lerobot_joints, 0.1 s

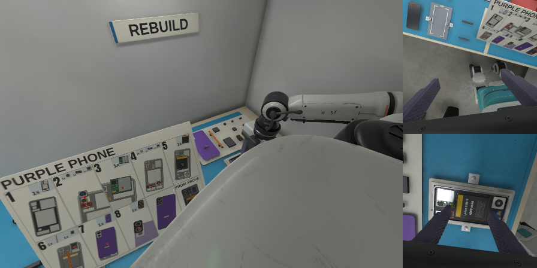R joints 96 118 -118 130 -104 73 127, 211 -452 50, 2 6 -100, -92 39 0, 75. L joints 160 33 -116 91 -34 107 -127, 328 176 509, 0 0 -100, 0 -100 0, 128. Torso joints 389. Base. Head -51 44. Camera 122 -64 562, 45 -56 -69, -78 -63 0
{"right_j1.pos": 96.3, "right_j2.pos": 118.2, "right_j3.pos": -117.8, "right_j4.pos": 130.4, "right_j5.pos": -104.3, "right_j6.pos": 73.1, "right_j7.pos": 127.3, "right_grip.pos": 59, "left_j1.pos": 160.0, "left_j2.pos": 33.0, "left_j3.pos": -116.0, "left_j4.pos": 91.2, "left_j5.pos": -33.8, "left_j6.pos": 107.1, "left_j7.pos": -126.8, "left_grip.pos": 100, "t1.pos": 389.1, "forward.pos": 0.0, "left.pos": 0.0, "turn_left.pos": 0.0, "pan.pos": -51.0, "tilt.pos": 44.0}

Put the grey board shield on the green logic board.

{"right_j1.pos": 97.9, "right_j2.pos": 116.6, "right_j3.pos": -112.2, "right_j4.pos": 125.0, "right_j5.pos": -99.1, "right_j6.pos": 78.5, "right_j7.pos": 122.8, "right_grip.pos": 33, "left_j1.pos": 159.9, "left_j2.pos": 32.9, "left_j3.pos": -116.0, "left_j4.pos": 91.1, "left_j5.pos": -33.9, "left_j6.pos": 107.1, "left_j7.pos": -126.9, "left_grip.pos": 100, "t1.pos": 389.2, "forward.pos": 0.0, "left.pos": 0.0, "turn_left.pos": 0.0, "pan.pos": -51.0, "tilt.pos": 44.0}
